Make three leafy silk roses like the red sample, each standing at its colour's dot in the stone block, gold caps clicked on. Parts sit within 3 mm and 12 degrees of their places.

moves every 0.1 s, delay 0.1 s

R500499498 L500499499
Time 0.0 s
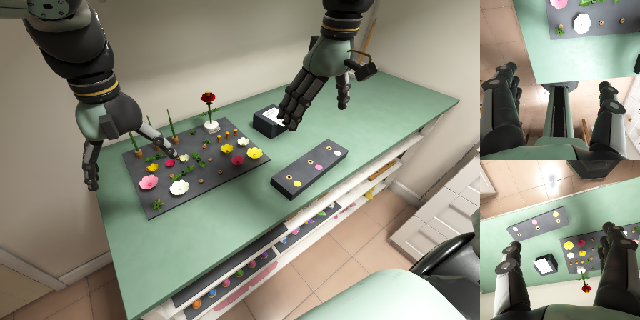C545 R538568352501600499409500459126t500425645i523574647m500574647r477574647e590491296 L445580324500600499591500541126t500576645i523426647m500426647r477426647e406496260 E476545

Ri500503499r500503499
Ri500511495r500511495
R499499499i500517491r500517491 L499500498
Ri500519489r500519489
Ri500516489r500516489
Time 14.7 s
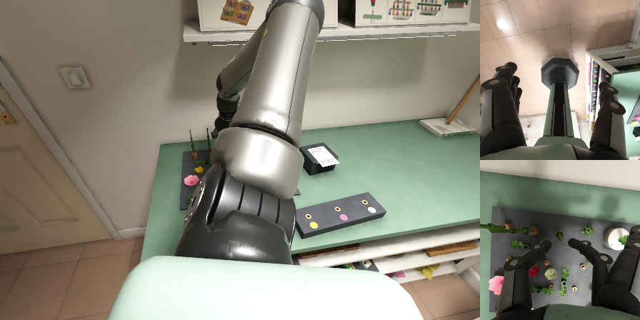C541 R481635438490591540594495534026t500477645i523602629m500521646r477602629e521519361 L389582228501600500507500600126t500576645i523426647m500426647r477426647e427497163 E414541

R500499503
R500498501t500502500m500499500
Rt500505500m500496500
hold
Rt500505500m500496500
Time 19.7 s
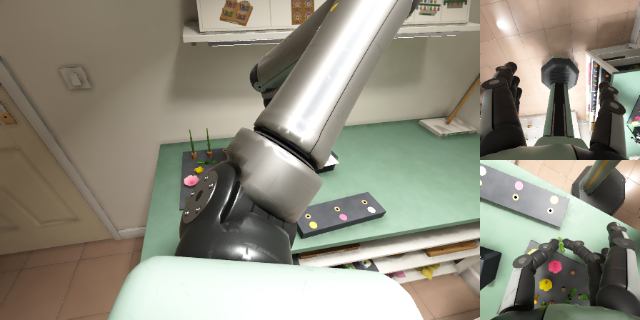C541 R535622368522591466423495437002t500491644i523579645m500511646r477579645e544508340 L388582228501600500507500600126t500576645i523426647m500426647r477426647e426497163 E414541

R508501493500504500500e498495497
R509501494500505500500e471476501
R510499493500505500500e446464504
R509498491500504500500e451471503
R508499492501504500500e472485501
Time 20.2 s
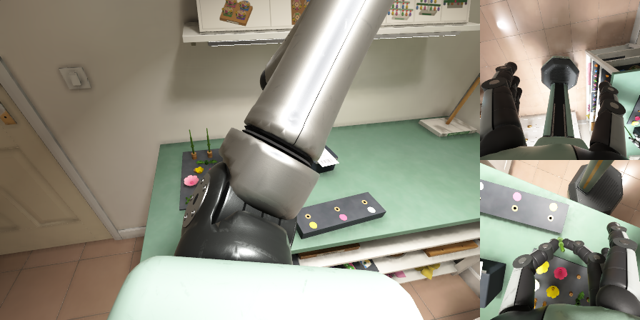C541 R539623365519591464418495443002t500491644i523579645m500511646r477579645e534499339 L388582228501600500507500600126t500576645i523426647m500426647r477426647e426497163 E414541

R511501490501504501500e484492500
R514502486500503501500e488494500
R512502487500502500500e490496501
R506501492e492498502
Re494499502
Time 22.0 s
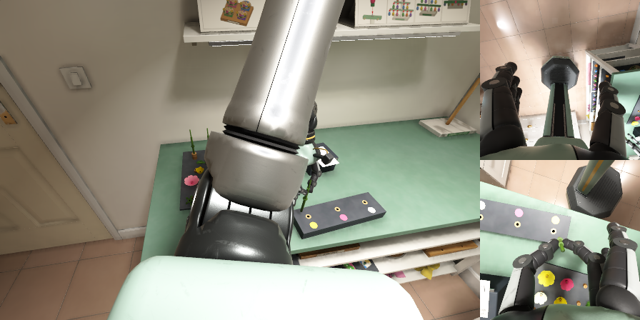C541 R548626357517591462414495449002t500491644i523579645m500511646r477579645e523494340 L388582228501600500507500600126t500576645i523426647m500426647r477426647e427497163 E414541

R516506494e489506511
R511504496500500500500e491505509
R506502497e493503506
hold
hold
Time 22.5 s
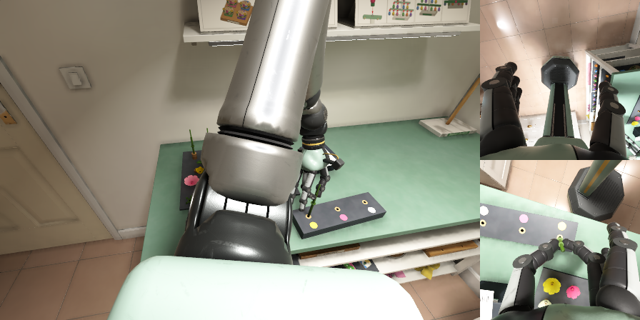C541 R553628356516591462414494449002t500491644i523579645m500511646r477579645e519496344 L388582228501600500507500600126t500576645i523426647m500426647r477426647e427497163 E414541

hold
R501500499
R501501498
R501503498
R501504499
R501499499
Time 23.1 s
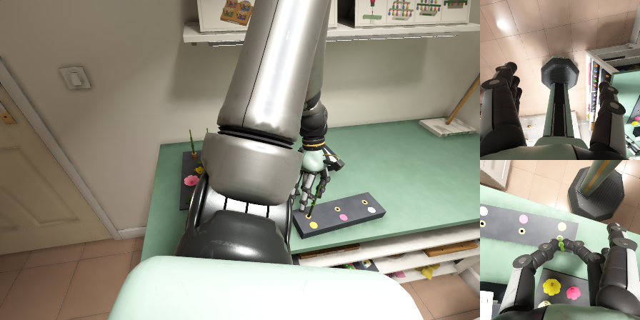C541 R553629355516591462414494449002t500491644i523579645m500510646r477579645e519497345 L388582228501600500507500600126t500576645i523426647m500426647r477426647e426497163 E414541

hold
hold
hold
hold
hold
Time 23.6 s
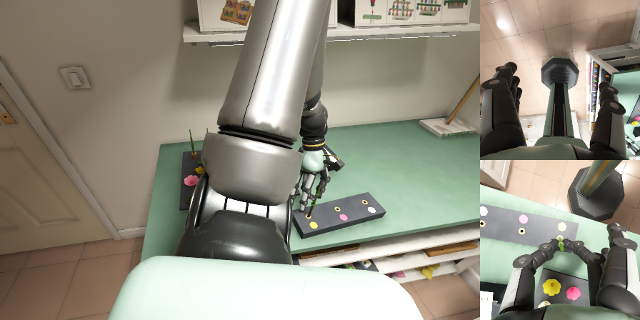C541 R553629355516591462414494449002t500490644i523579645m500510646r477579645e518497345 L388582228501600500507500600126t500576645i523426647m500426647r477426647e426497163 E414541

R500499499
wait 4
R501500499
hold
R501501499
hold
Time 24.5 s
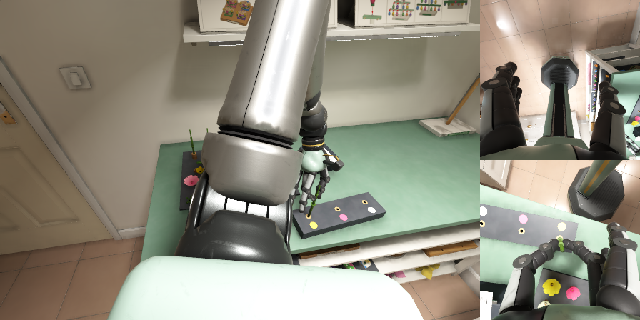C541 R553629355516591462414494449002t500490644i523579645m500510646r477579645e518497345 L388582228501600500507500600126t500576645i523426647m500426647r477426647e426497163 E414541

hold
R501500500
hold
R501501499
hold
hold
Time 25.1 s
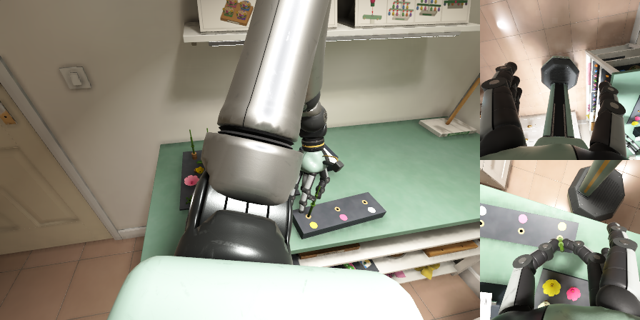C541 R553630355516591462414494449002t500490644i523579645m500510646r477579645e519497345 L388582228501600500507500600126t500576645i523426647m500426647r477426647e426497163 E414541

R501500499
R501501499
hold
hold
R500500499
R500501499
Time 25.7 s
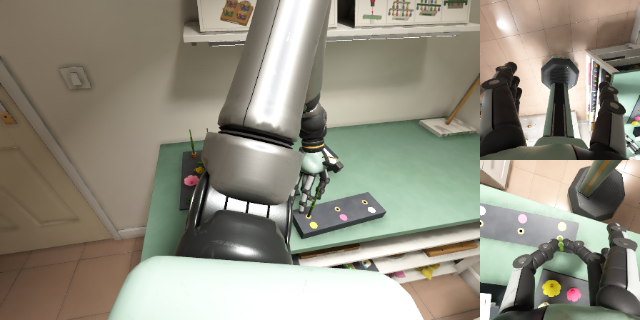C541 R553630355516591462414494449002t500490644i523579645m500510646r477579645e519498346 L388582228501600500507500600126t500576645i523426647m500426647r477426647e426497163 E414541

hold
hold
R501500499
hold
R501501499
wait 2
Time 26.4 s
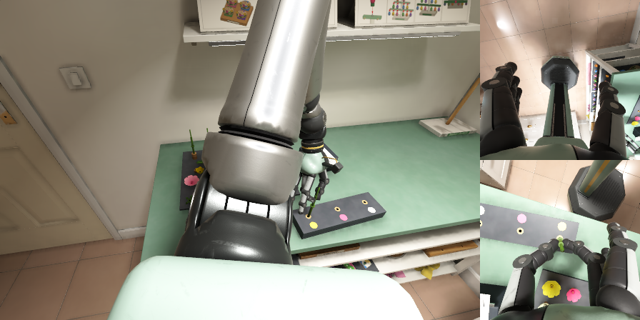C541 R553631355516591462414494449002t500490644i523579645m500510646r477579645e519498346 L388582228501600500507500600126t500576645i523426647m500426647r477426647e426497163 E414541

R501500499
R501501499
hold
hold
R501500499
R501501499
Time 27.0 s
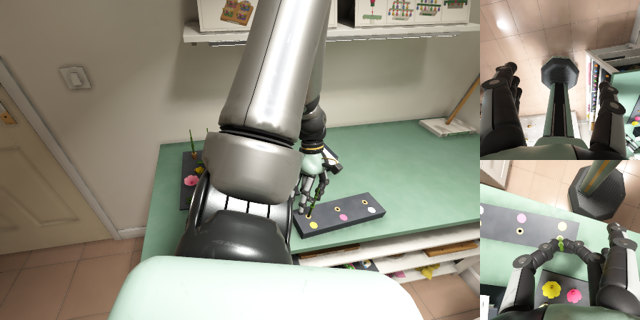C541 R553632355516591462414494449002t500490644i523579645m500510646r477579645e519499347 L388582228501600500507500600126t500576645i523426647m500426647r477426647e426497163 E414541

hold
hold
R500500499
R500501499
hold
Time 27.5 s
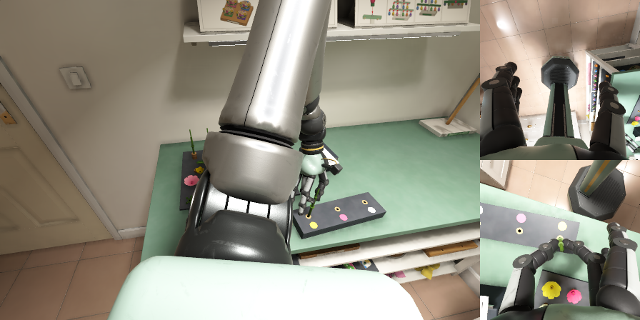C541 R553633355516591462414494449002t500490644i523579645m500510646r477579645e520499347 L388582228501600500507500600126t500576645i523426647m500426647r477426647e426497163 E414541

R501500499
R501500499
R501501499
hold
R501500499
R501500499
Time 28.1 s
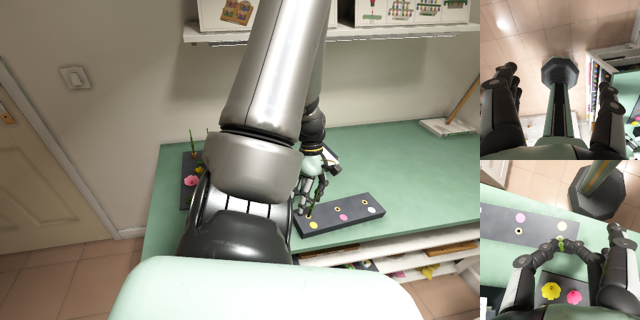C541 R553633355516591462414494449002t500490644i523579645m500510646r477579645e520499347 L388582228501600500507500600126t500576645i523426647m500426647r477426647e426497163 E414541

hold
R501501499
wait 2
R501500499
hold
R501500499
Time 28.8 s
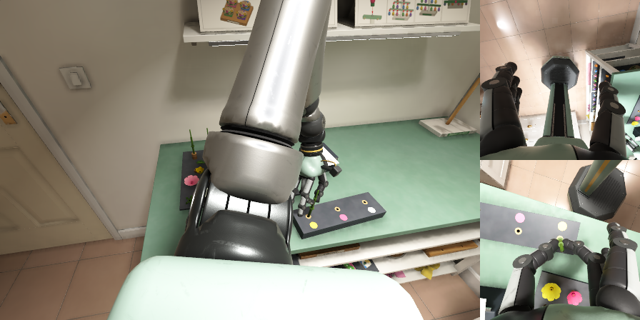C541 R553634355516591462414494449002t500490644i523579645m500510646r477579645e520500348 L388582228501600500507500600126t500576645i523426647m500426647r477426647e426497163 E414541

R501501499
hold
hold
R501500499
hold
R501501499
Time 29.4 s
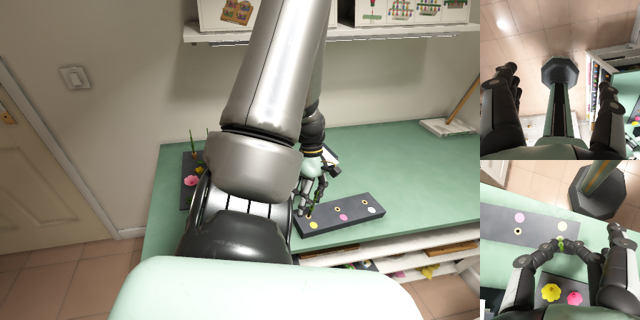C541 R553635355516591462414494449002t500490644i523579645m500510646r477579645e520500348 L388582228501600500507500600126t500576645i523426647m500426647r477426647e426497163 E414541

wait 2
R501500499
hold
R500501499
hold
R501501499
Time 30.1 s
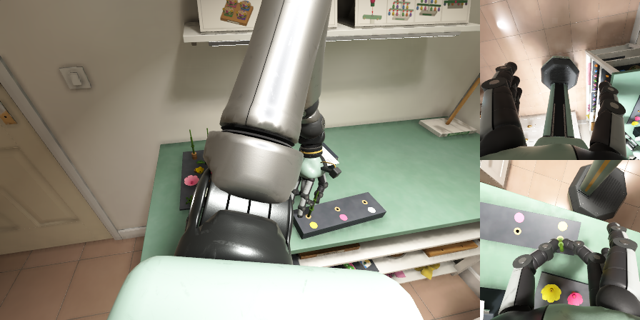C541 R553635355516591462414494449002t500490644i523579645m500510646r477579645e520501349 L388582228501600500507500600126t500576645i523426647m500426647r477426647e426497163 E414541

hold
R501500499
hold
R501501499
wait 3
R500500499
R501499499
R502499498
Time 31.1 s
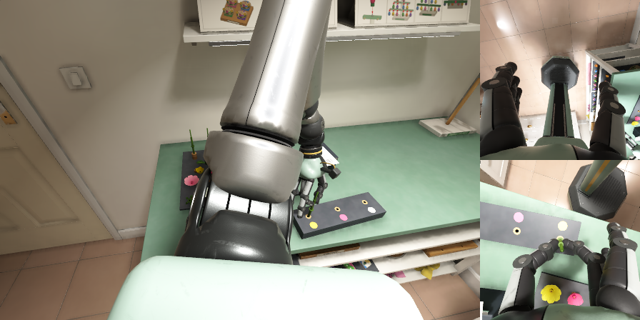C541 R553636356516591462414494449002t500490644i523579645m500510646r477579645e521501349 L388582228501600500507500600126t500576645i523426647m500426647r477426647e426497163 E414541

R501498498
R499497498
hold
hold
R501500500
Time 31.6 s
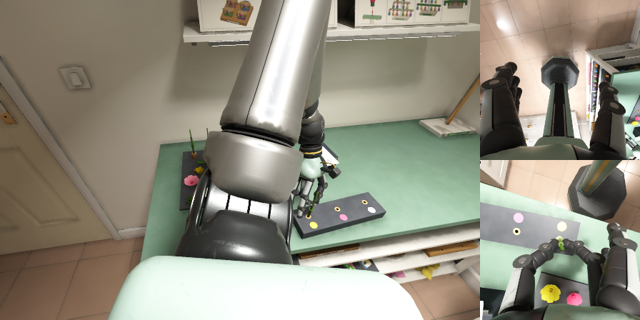C541 R553635355516591462414494449002t500490644i523579645m500510646r477579645e520501348 L388582228501600500507500600126t500576645i523426647m500426647r477426647e426497163 E414541

R501501500
R501501499
hold
R501500499
R501501499
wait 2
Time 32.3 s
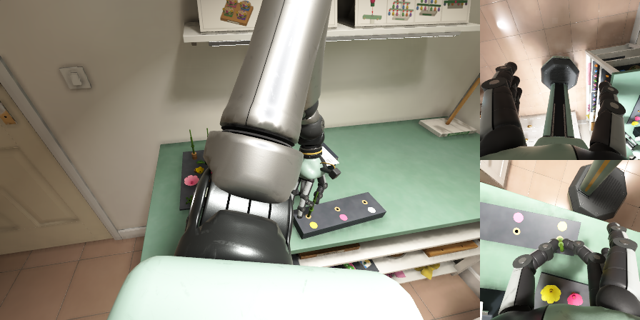C541 R553636355516591462414494449002t500490644i523579645m500510646r477579645e521501349 L388582228501600500507500600126t500576645i523426647m500426647r477426647e427497163 E414541

hold
R500499500
R501499501
R501499501
R502498499
R503497498
hold
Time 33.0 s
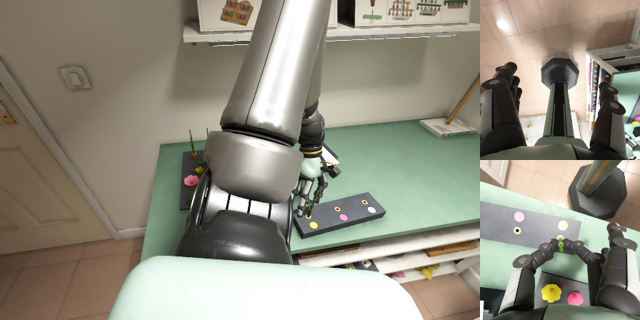C541 R553635356516591462414494449002t500490645i523579645m500510646r477579645e520501349 L388582228501600500507500600126t500576645i523426647m500426647r477426647e426497163 E414541

R501500499
hold
R501501500
hold
R501501499
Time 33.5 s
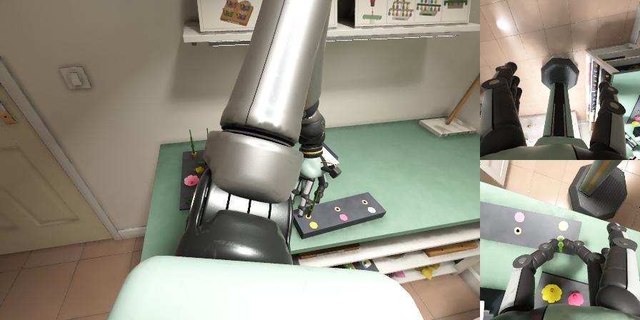C541 R554636356516591462414494449002t500490645i523579645m500510646r477579645e521501349 L388582228501600500507500600126t500576645i523426647m500426647r477426647e426497163 E414541

hold
R500500498
R500500499
R501499499
R502498498
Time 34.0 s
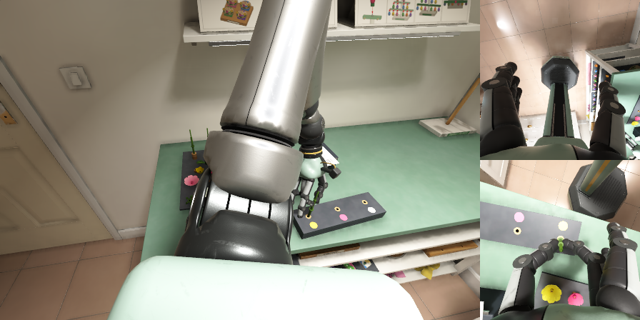C541 R553636356516591462414494449002t500490645i523579645m500510646r477579645e521501349 L388582228501600500507500600126t500576645i523426647m500426647r477426647e426497163 E414541

hold
R502498498
R501497497
R501498497
hold
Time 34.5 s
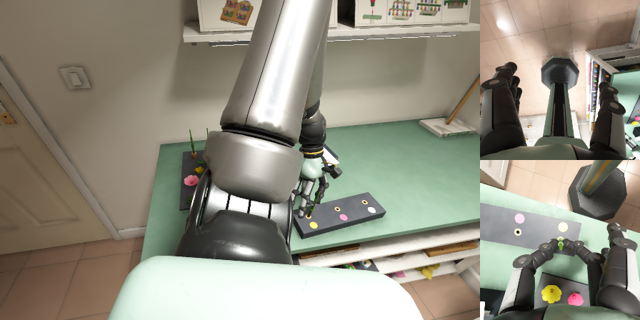C541 R554635355516591462414494449002t500490645i523579645m500510646r477579645e521501348 L388582228501600500507500600126t500576645i523426647m500426647r477426647e426497163 E414541

R501500499t500512494i500501499m500483492r500501499
R501501499
hold
R500501499i500498500r500498500
R500502499
R501502499
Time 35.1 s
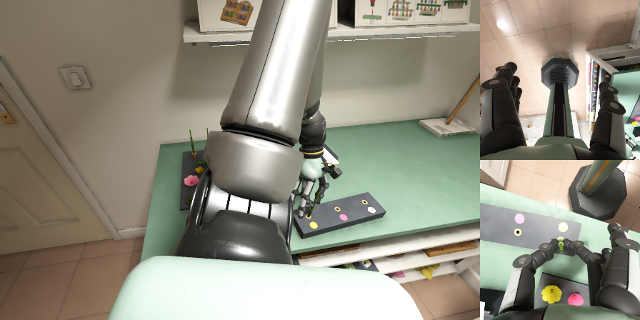C541 R554636355516591462414494449002t500491644i523579644m500511646r477579644e521501349 L388582228501600500507500600126t500576645i523426647m500426647r477426647e427497163 E414541

R501501499
hold
R500500498
R499499499
hold
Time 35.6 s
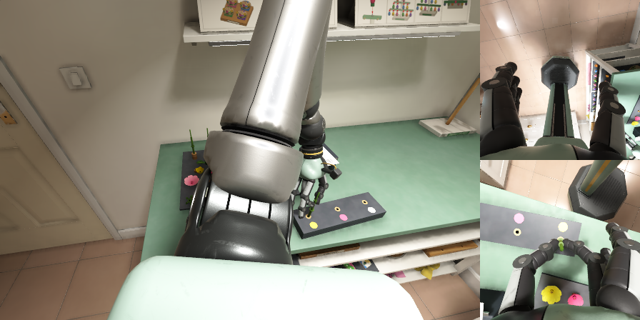C541 R554636355516591462414494449002t500491644i523577645m500511646r477577645e521501349 L388582228501600500507500600126t500576645i523426647m500426647r477426647e426497163 E414541

R501500499
hold
R501501499
hold
R500500499
R499499499
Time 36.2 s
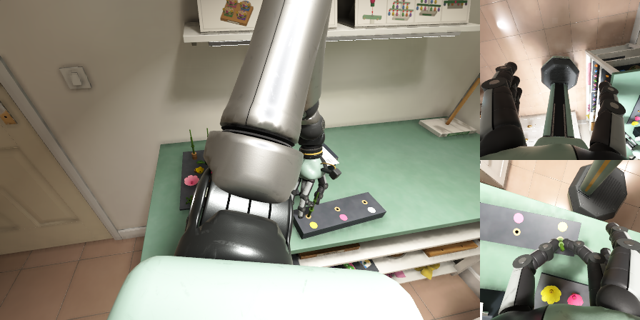C541 R553636355516591462414494449002t500491644i523577645m500511646r477577645e521501349 L388582228501600500507500600126t500576645i523426647m500426647r477426647e427497163 E414541

hold
R501500499
hold
R501501499
hold
R500500500
R500499500
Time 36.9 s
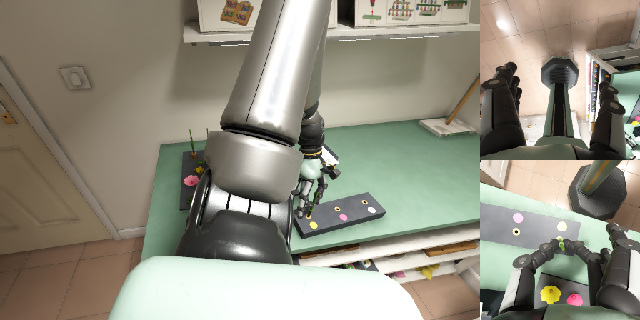C541 R553636355516591462414494449002t500491644i523577645m500511646r477577645e521501349 L388582228501600500507500600126t500576645i523426647m500426647r477426647e427497163 E414541

hold
R501500499
R501501499
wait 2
R500500500
R500499501
R501499501
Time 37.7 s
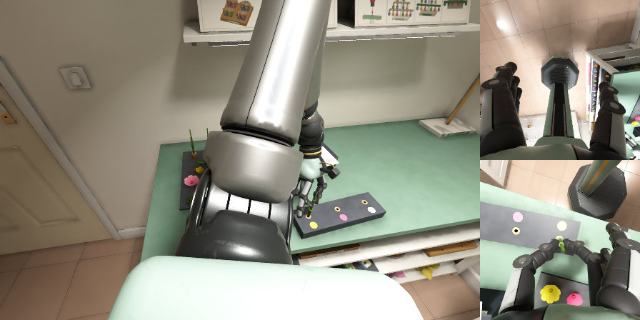C541 R553636356516591462414494449002t500491644i523577645m500511646r477577645e520501349 L388582228501600500507500600126t500576645i523426647m500426647r477426647e426497163 E414541

R502498501
R502498500
R502499499
hold
R501500499
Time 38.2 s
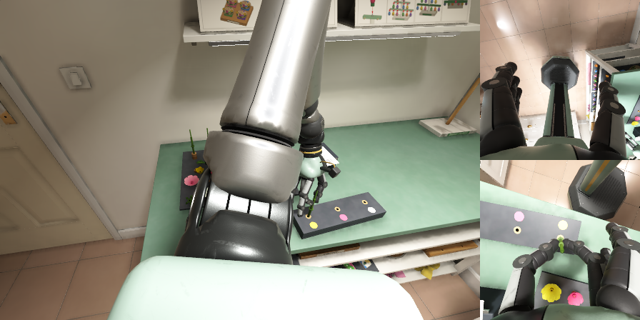C541 R553636356516591462414494449002t500491644i523577645m500511646r477577645e520501349 L388582228501600500507500600126t500576645i523426647m500426647r477426647e426497163 E414541

R501501499
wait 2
R500500499
hold
R502499499
hold
R503498499
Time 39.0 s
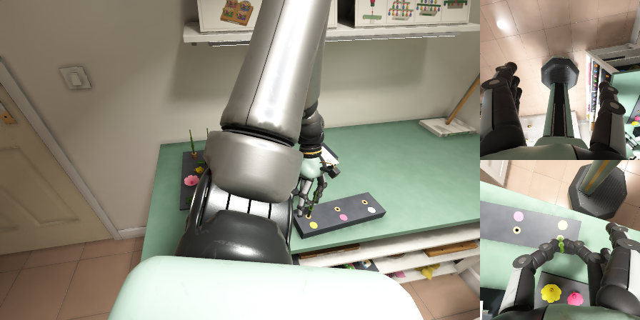C541 R553636356516591462414494449002t500491644i523577645m500511646r477577645e520501349 L388582228501600500507500600126t500576645i523426647m500426647r477426647e427497163 E414541

R503497499
hold
hold
R501500499
hold
R501501499
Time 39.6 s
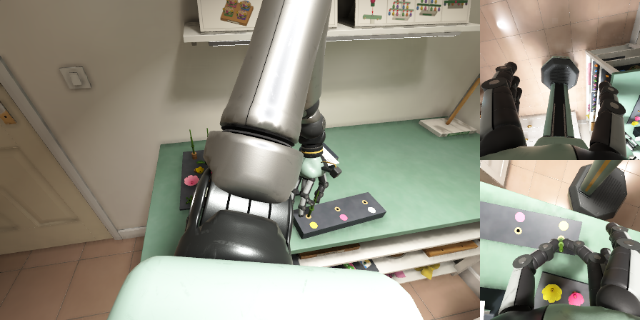C541 R554636356516591462414494449002t500491644i523577645m500511646r477577645e521501349 L388582228501600500507500600126t500576645i523426647m500426647r477426647e427497163 E414541

hold
R501501500
hold
R501500498
R502499498
R502499499
R501500500t500510496m500482492
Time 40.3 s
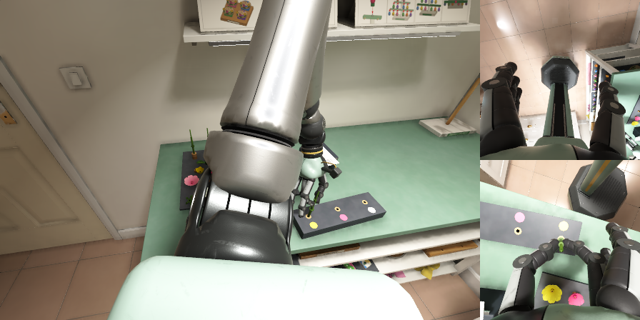C541 R554636356516591462414494449002t500491644i523577645m500511646r477577645e521501349 L388582228501600500507500600126t500576645i523426647m500426647r477426647e427497163 E414541

hold
R501501499
hold
R502500499
R502499497
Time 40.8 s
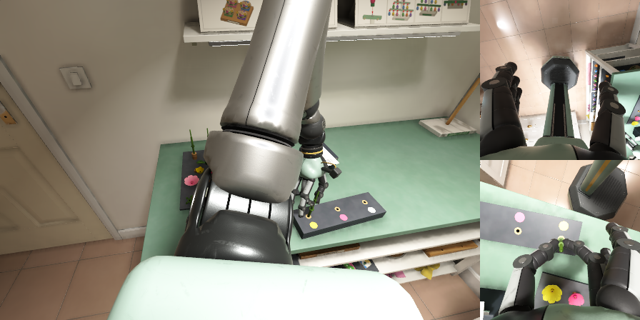C541 R554636356516591462414494449002t500491644i523577645m500511646r477577645e521502349 L388582228501600500507500600126t500576645i523426647m500426647r477426647e427497163 E414541

R501499498
hold
R501500499
R501501498
hold
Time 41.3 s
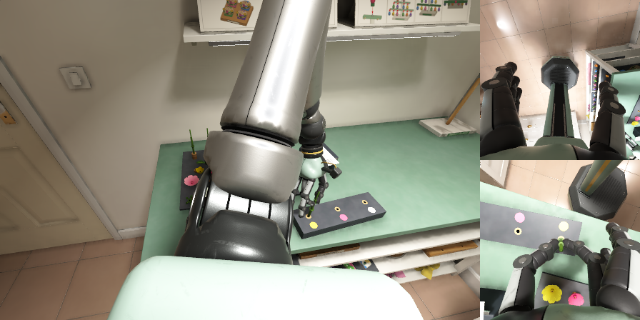C541 R554636356516591462414494449002t500491644i523577645m500511646r477577645e521501349 L388582228501600500507500600126t500576645i523426647m500426647r477426647e427497163 E414541

hold
hold
R501499497
R501499498
R500500499
hold
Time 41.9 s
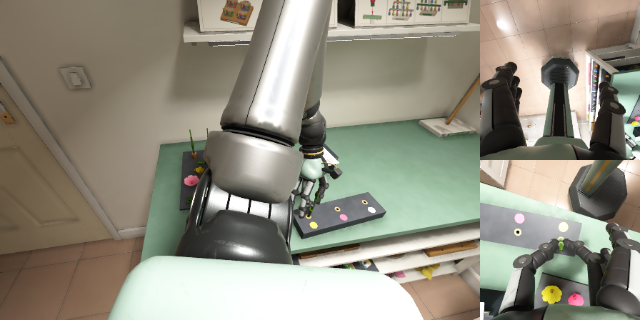C541 R554636355516591462414494449002t500491644i523577645m500511646r477577645e521501349 L388582228501600500507500600126t500576645i523426647m500426647r477426647e427497163 E414541

R501501499
hold
R501501499
R500501499
R499499497
R500499497
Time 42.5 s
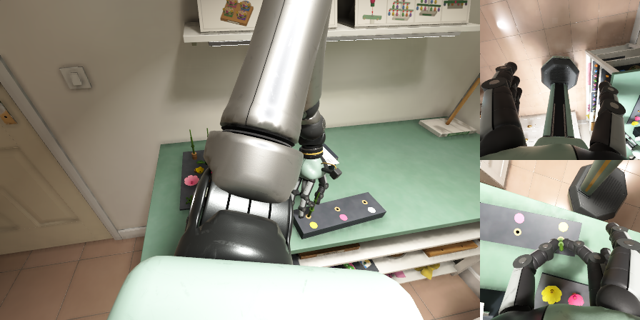C541 R554636355516591462414494449002t500491644i523577645m500511646r477577645e521502349 L388582228501600500507500600126t500576645i523426647m500426647r477426647e427497163 E414541

R501499498
R500498498
hold
R500500498
hold
R501501499
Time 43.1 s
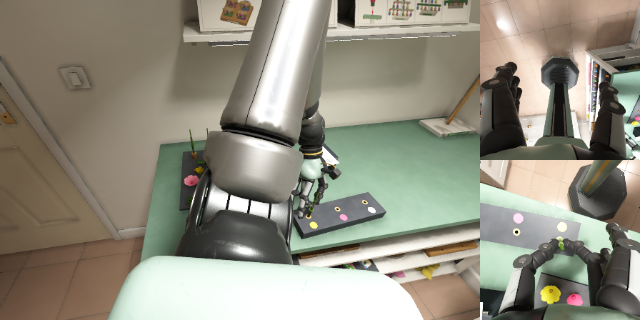C541 R553636355516591462414494449002t500491645i523577645m500511646r477577645e520501348 L388582228501600500507500600126t500576645i523426647m500426647r477426647e426497163 E414541

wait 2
R501501498
R500499498
hold
R500500499
hold
R501501499
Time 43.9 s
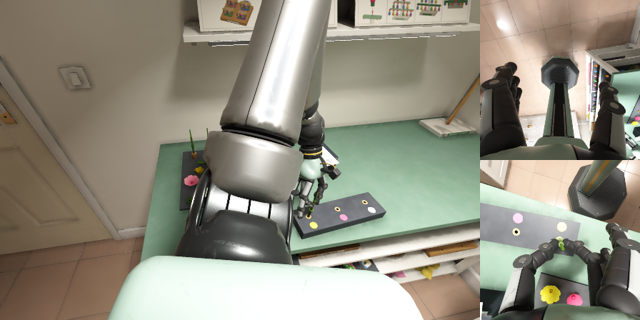C541 R553636355516591462414494449002t500491645i523577645m500511646r477577645e520501348 L388582228501600500507500600126t500576645i523426647m500426647r477426647e426497163 E414541

hold
R500501499
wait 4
R501500499
R500499499
R500498500
R500499500
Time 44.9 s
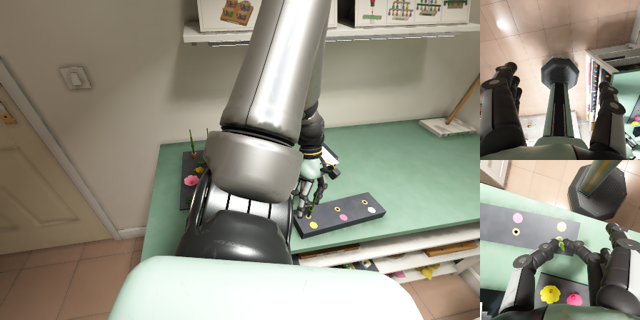C541 R553636355516591462414494449002t500491645i523577645m500511646r477577645e520501349 L388582228501600500507500600126t500576645i523426647m500426647r477426647e426497163 E414541

R500498500
R500498500
hold
hold
R501500499
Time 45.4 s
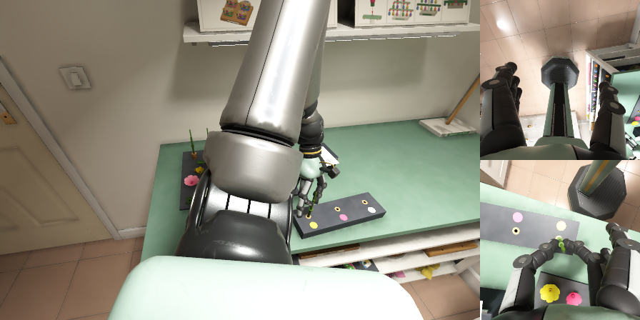C541 R552635355516591462414494449002t500491645i523577645m500511646r477577645e520501348 L388582228501600500507500600126t500576645i523426647m500426647r477426647e426497163 E414541

hold
R501501499
hold
hold
R500500499
R500501499
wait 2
